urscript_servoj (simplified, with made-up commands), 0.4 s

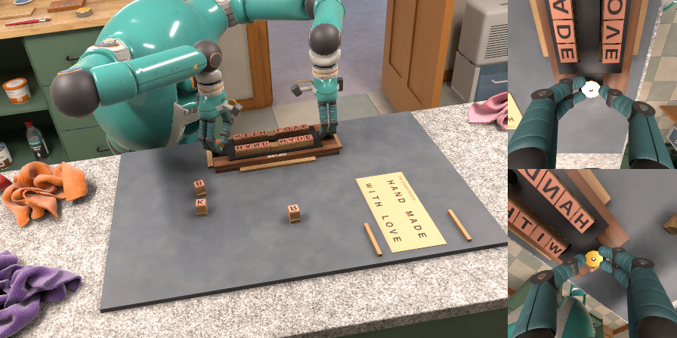R joints 120 78 -80 133 105 -83 166, 374 -175 920, 0 0 -100, 8 -100 0, 18, tips 0 -18 145, 12 17 146, -12 18 147. L joints 118 38 -74 75 -84 93 -166, 565 20 918, 1 0 -100, -65 76 -1, 18, tips 0 18 145, 12 -17 147, -12 -17 146. Torso joints 390. Base. Camera 1116 -920 1605, -52 61 -60, 80 60 -9
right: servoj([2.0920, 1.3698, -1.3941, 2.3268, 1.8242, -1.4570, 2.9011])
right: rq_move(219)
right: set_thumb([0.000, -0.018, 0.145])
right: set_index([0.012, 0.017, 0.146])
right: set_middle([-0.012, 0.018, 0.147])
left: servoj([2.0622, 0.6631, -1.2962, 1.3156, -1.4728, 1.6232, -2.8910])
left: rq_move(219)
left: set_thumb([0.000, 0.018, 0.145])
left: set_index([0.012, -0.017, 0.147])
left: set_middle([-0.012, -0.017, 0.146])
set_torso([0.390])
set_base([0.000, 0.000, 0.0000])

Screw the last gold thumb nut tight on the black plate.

right: servoj([2.0953, 1.3667, -1.4009, 2.3285, 1.8221, -1.4582, 2.8756])
right: rq_move(247)
right: set_thumb([0.000, -0.017, 0.145])
right: set_index([0.012, 0.016, 0.145])
right: set_middle([-0.012, 0.017, 0.146])
left: servoj([2.0598, 0.6631, -1.2970, 1.3156, -1.4736, 1.6202, -2.8659])
left: rq_move(224)
set_base([0.000, 0.000, -0.0002])
